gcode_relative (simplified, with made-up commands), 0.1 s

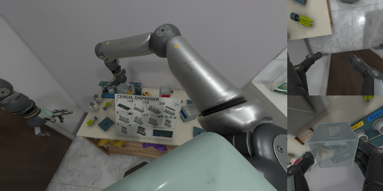R 659 -125 221, 12 -20 -97, 85 53 0, 83, tips 0 -53 145, 23 48 147, 0 48 147, -23 48 147. L 554 334 174, 0 0 -100, -74 68 0, 60, tips 0 40 145, 23 -103 129, 0 -38 147, -23 -102 129. Base. Head -25 48. Camera 128 -32 710, 60 -28 -75, -42 -91 0

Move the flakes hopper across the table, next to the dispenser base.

T1 G91 G1 X5.2 Y18.7 Z-13.6 A0.1 B0.1 C-0.6 S68.2
T2 G91 G1 X0.0 Y0.0 Z0.0 A0.0 B0.0 C0.0 S61.4
